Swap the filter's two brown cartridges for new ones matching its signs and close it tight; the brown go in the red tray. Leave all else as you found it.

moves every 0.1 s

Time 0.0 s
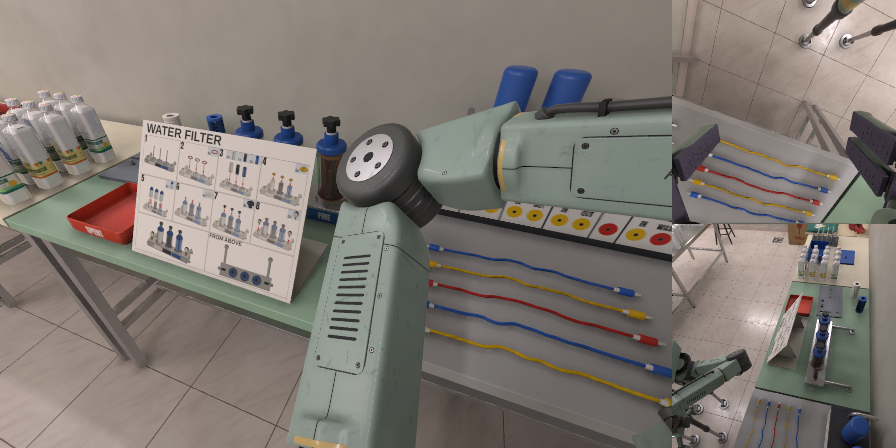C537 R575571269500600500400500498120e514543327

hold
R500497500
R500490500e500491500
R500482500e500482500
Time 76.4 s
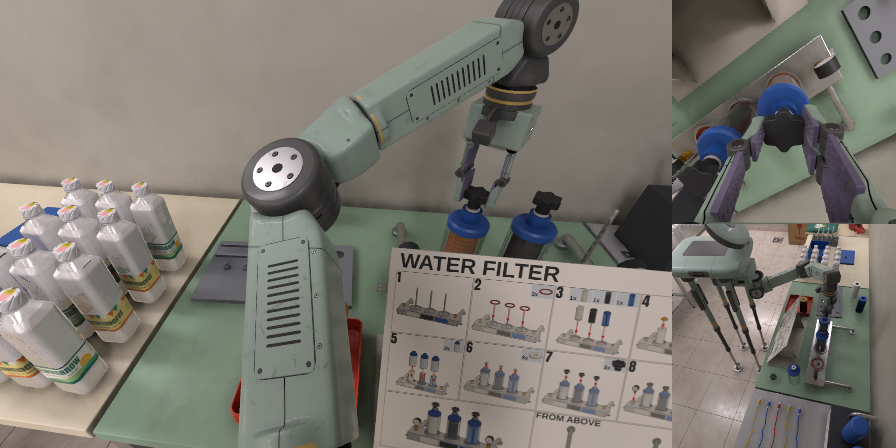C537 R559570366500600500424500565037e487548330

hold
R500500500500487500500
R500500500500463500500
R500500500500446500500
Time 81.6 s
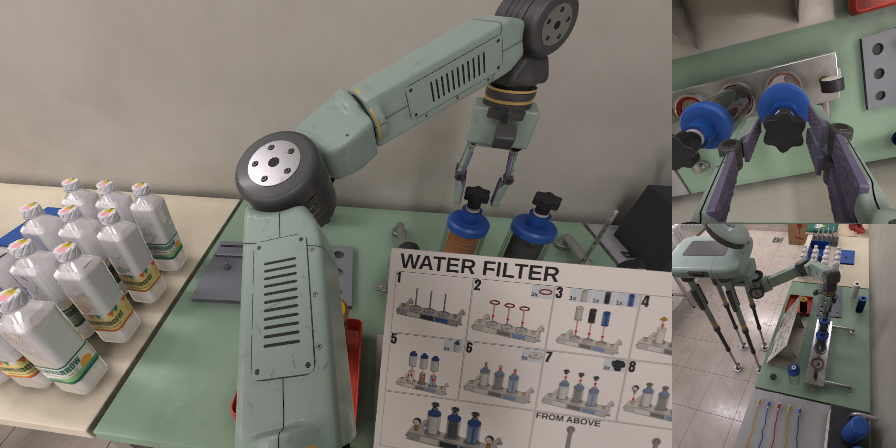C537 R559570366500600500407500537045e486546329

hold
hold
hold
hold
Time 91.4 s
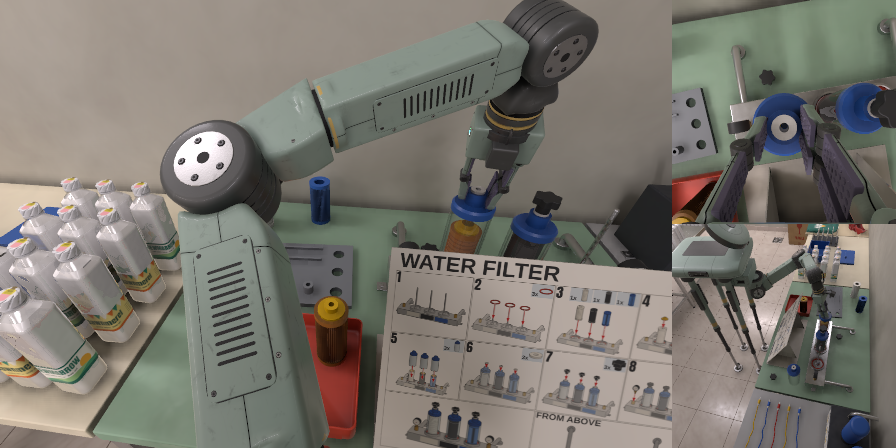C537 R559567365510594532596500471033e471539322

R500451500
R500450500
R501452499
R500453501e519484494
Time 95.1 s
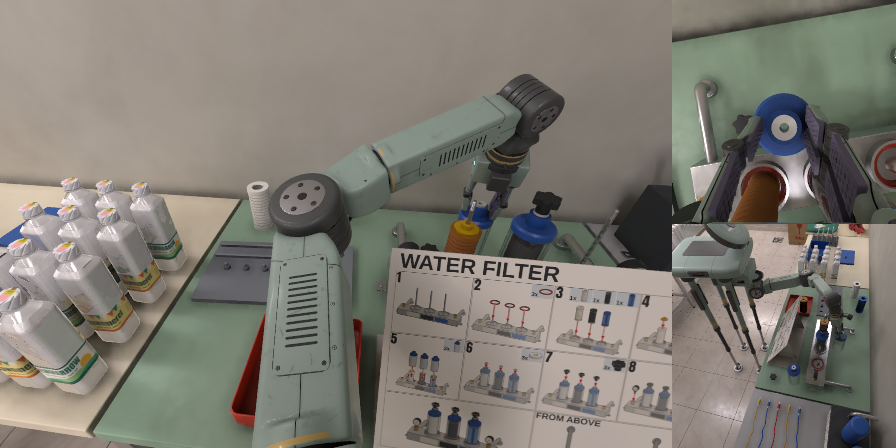C537 R576593391510594533596500471044e491562335

R500476500
R497463495500499500500
R491456487500497500500
R484462477500495500530
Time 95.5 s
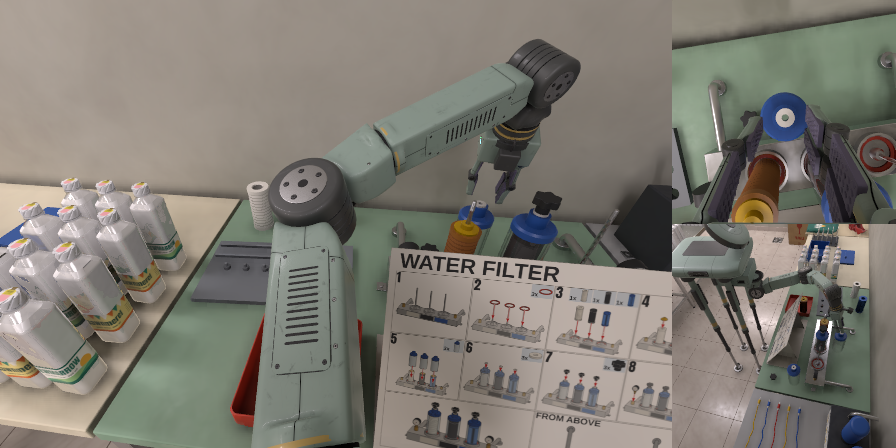C537 R574579388509594533596500473044e492554333

R477475467500493500500
R473491461500492500500e471497495
R473507459499492501500e467505495
R477523466499493501500e468502493
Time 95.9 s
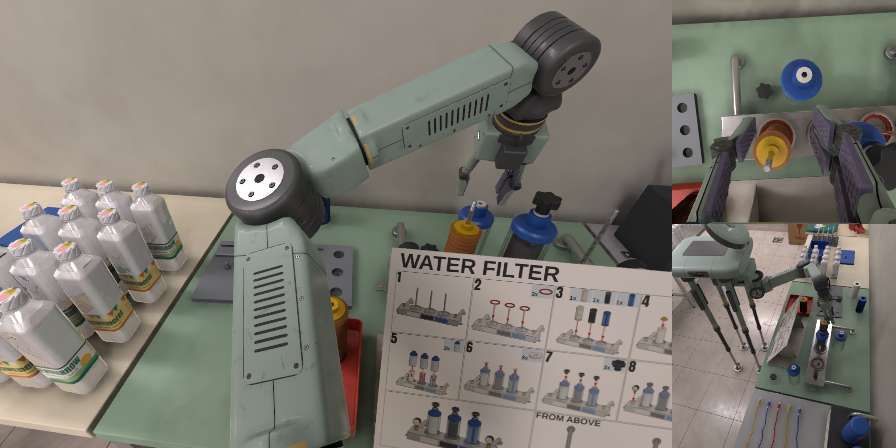C537 R564574372506594534599500483062e480552330

R485536478499495500500e473501493
R492541488
R496537495
R499524499
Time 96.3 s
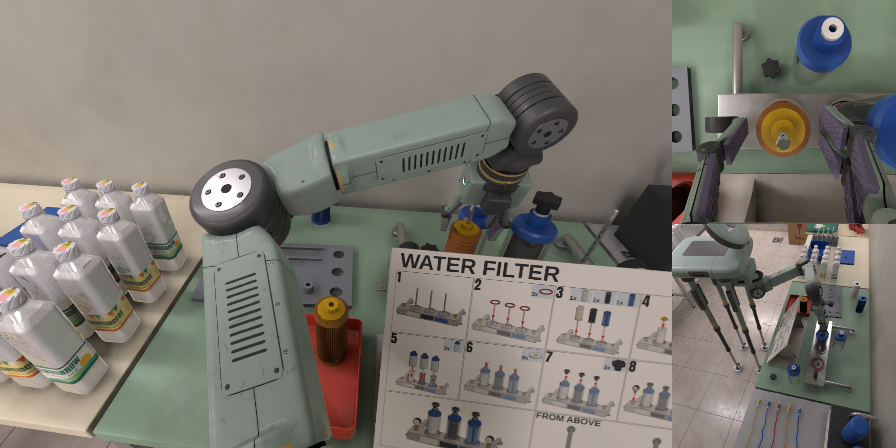C537 R559590366504594534599500488074e471555328

R500510500
hold
hold
R500500500500500500476
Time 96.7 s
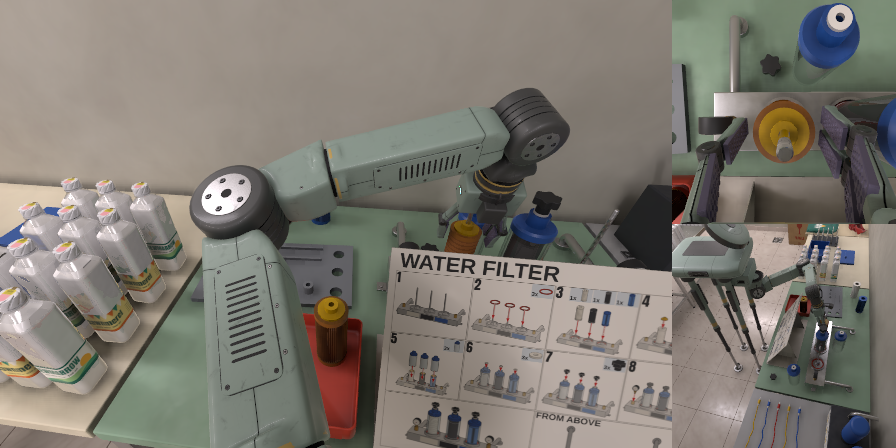C537 R559592366504594534599500488074e470556329

hold
hold
hold
hold
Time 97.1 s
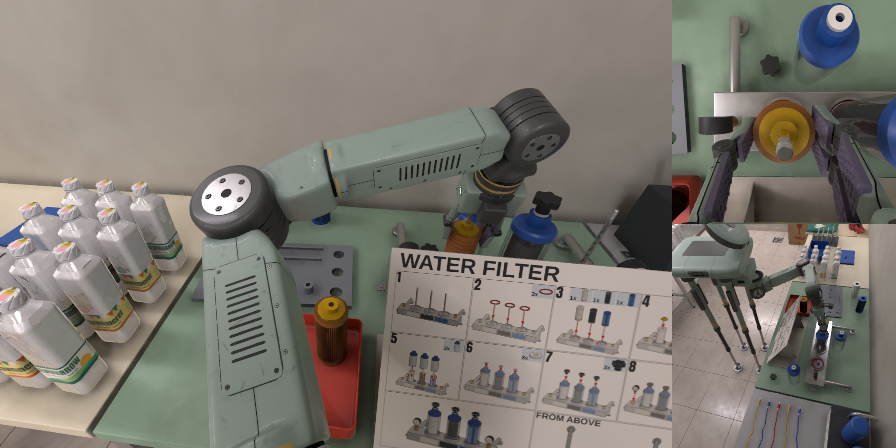C537 R559592366504594534599500488056e470556329

hold
hold
R500500500500500500493
R500500500500500500504
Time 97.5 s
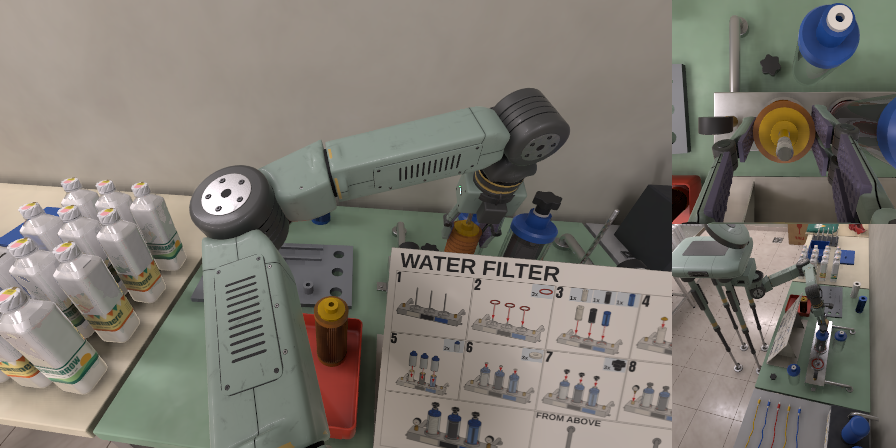C537 R559592366504594534599500488055e470556329

hold
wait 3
R500484500
R500467500
R501454499
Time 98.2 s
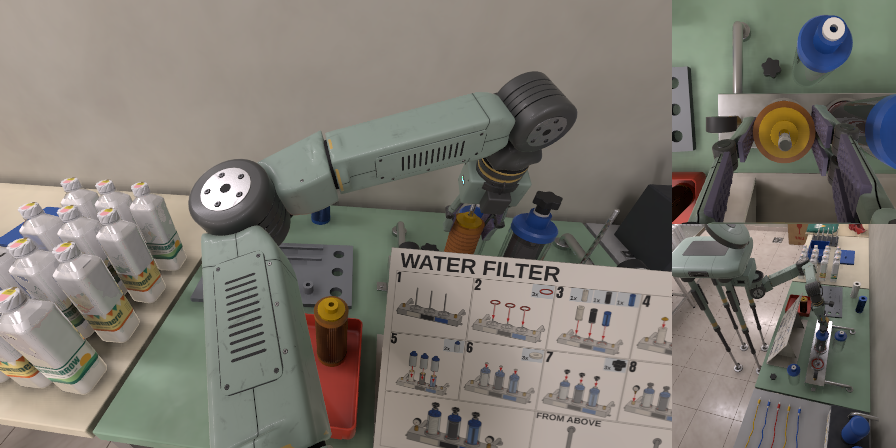C537 R559585366505594534599500488055e471553328

R500448499
R500445500
R500445500
R501447500500499501500e517476492
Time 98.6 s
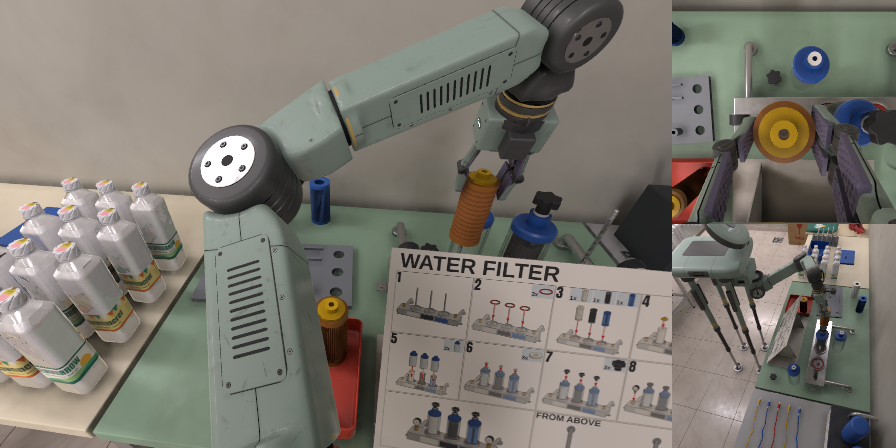C537 R559563366505594534599500488055e476541324

R500448500e519477492
R499451500
R495455498501502500500
R485471494501504500500
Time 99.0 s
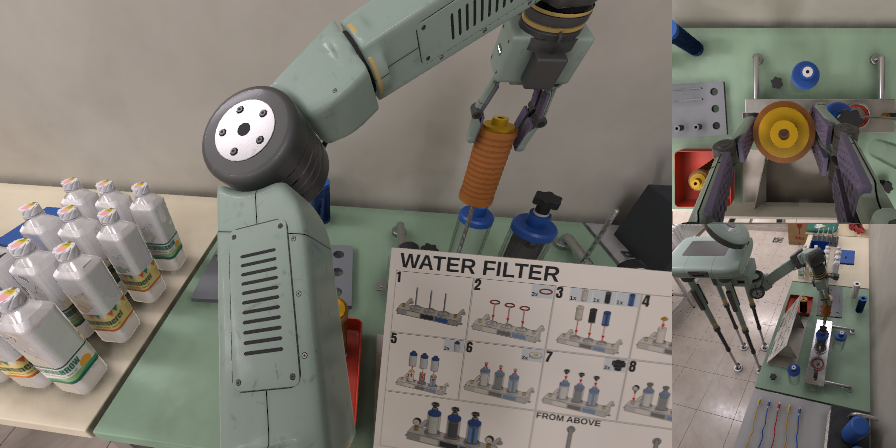C537 R559541365504594533599500487055e483532321

R474488490501507500500
R462503486500510500500
R455511483499512500500
R452515482499513500500e447520489
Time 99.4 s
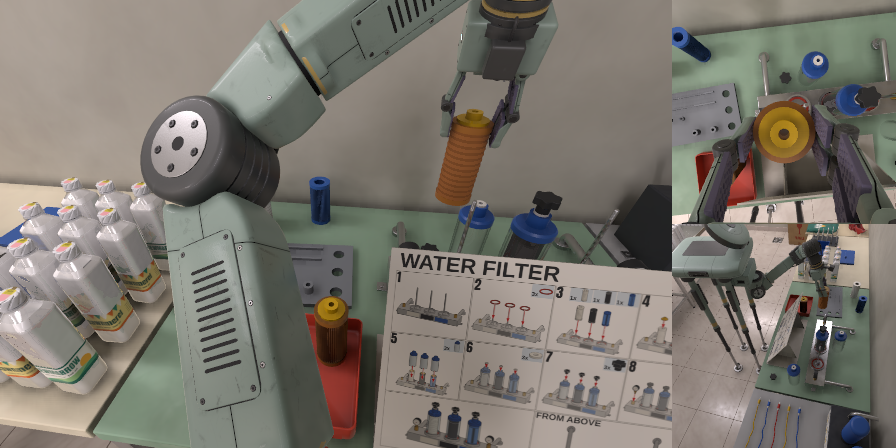C537 R544540359509594534597500474055e468535318

R451515482499513500500e446518482
R452515481499512500500e448514475
R452515480499513501500e449513469
R451516480499513501500e451512463
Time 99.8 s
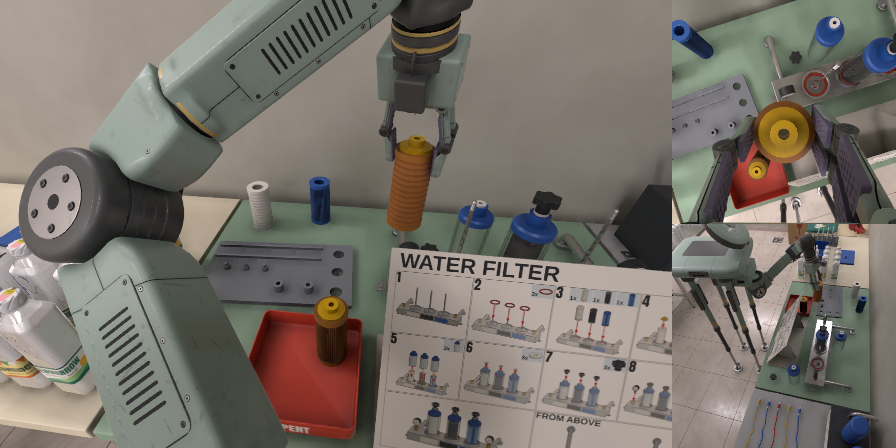C537 R523547351515594531590500456055e445542307

R452515482499513500500e455512460
R452515481499513500500e457515458
R452515481499513500500e462513454
R452516481499513500500e465512448
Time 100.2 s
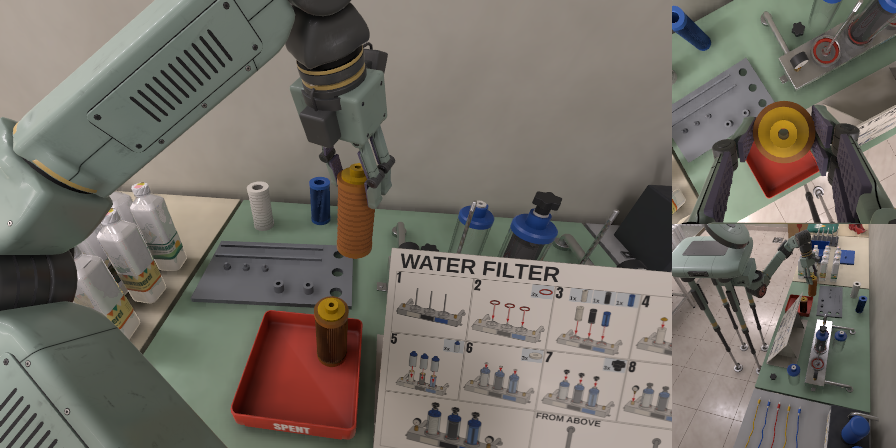C537 R503553343521594528580500440055e427548289

R452517481500512500500e470513448
R455522482500512501500e475517452
R459529483499511501500e479518453
R466537487499509500500e483526463
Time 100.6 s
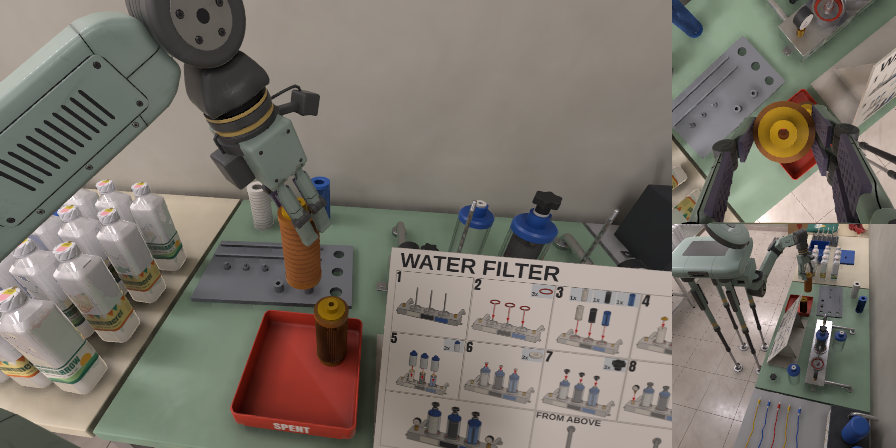C537 R484563335525594523568500426055e415555267

R474542490500507500500
R484547494500504500500
R492547497499502501500
R496541498
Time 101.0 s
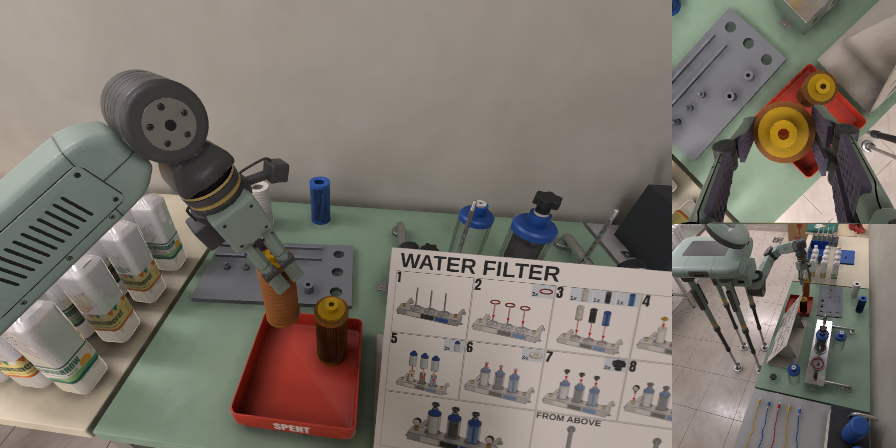C537 R476583332527594521562500422055e410570258

R499530499
R500516500
hold
hold
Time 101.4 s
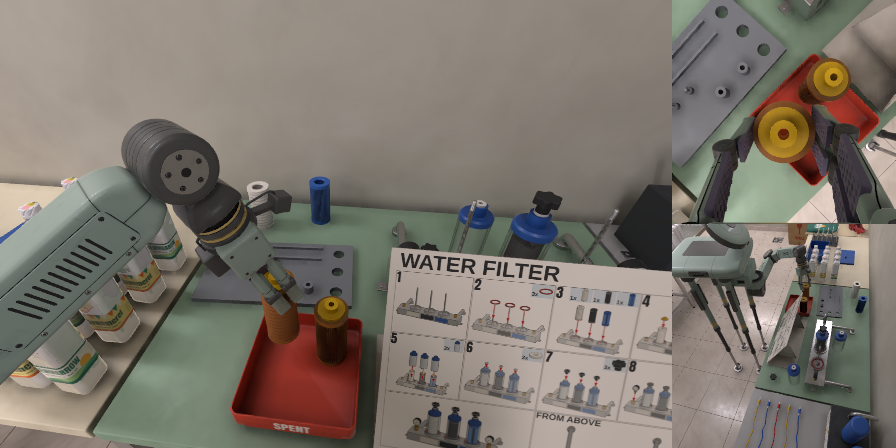C537 R476591332526594521562500422055e410576257

hold
R499509500
R499519501
R500524501
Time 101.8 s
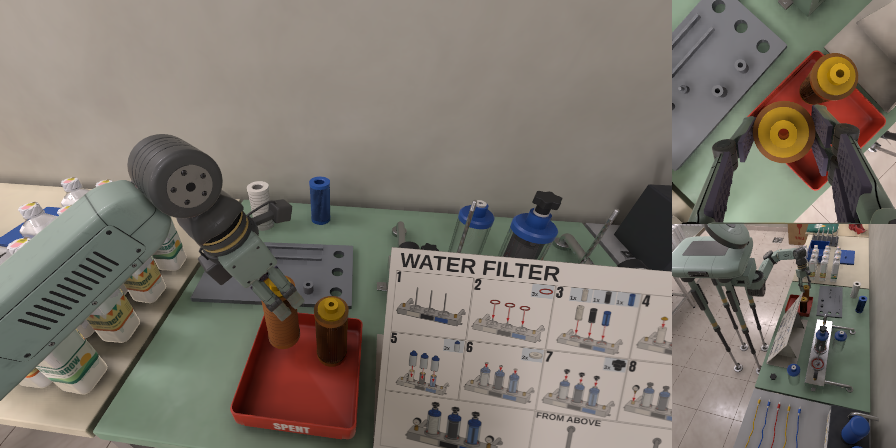C537 R476596332527594521562500422055e409578256

R500524500
R499521500
R499517500501500500512
R500510500
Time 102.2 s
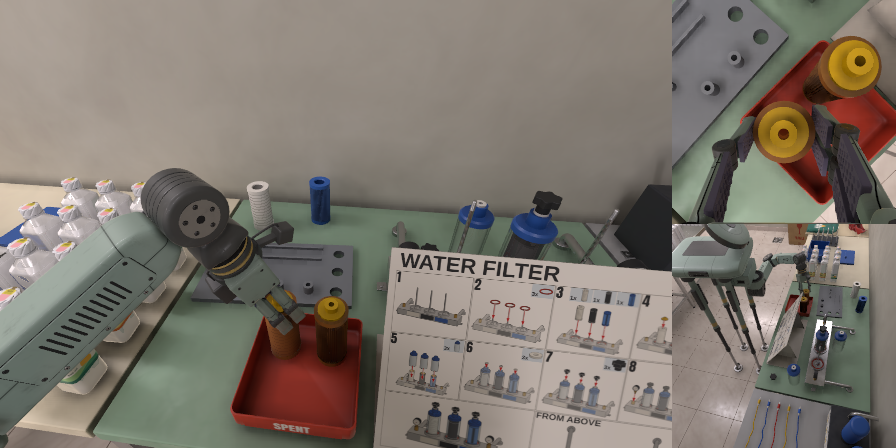C537 R476605332527594522562500422057e409584254

R500503500500500500500
hold
R500497500
R500484499
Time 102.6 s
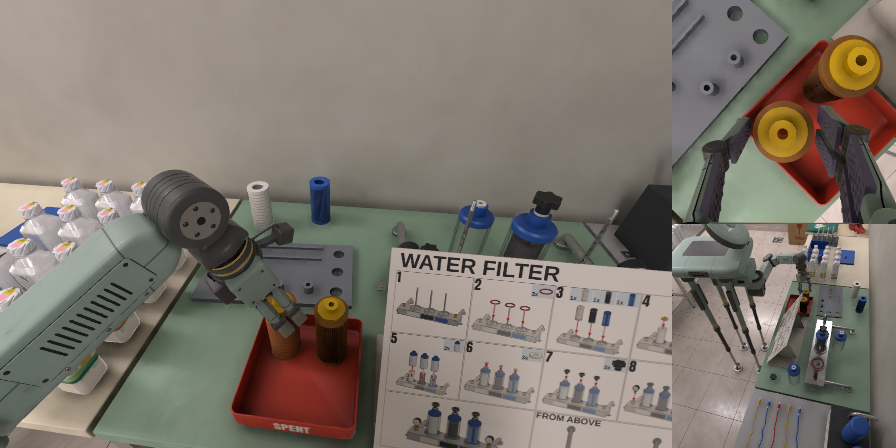C537 R476604332527594521562500422067e409585254

R500470501
R498465508500498499500
R495468518501494499503
R491481532501489499500
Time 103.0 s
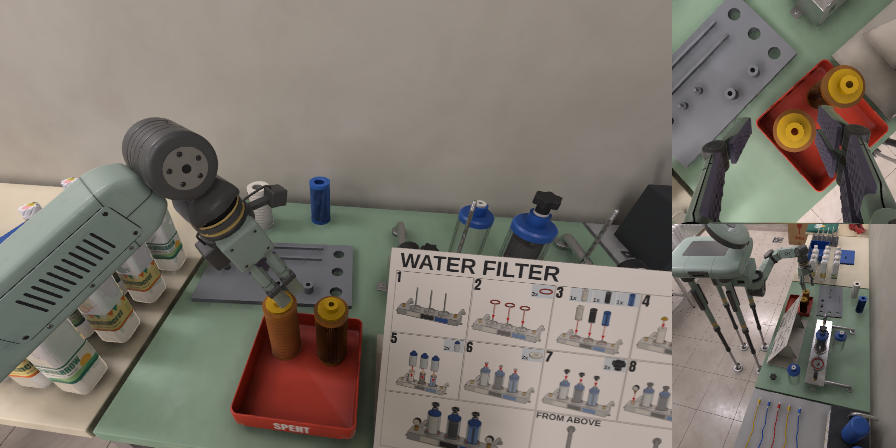C537 R474590337526594524567500425068e410576258

R487493544502485498500
R485500552502482498500
R484502553503482498500
R484501553503482499500
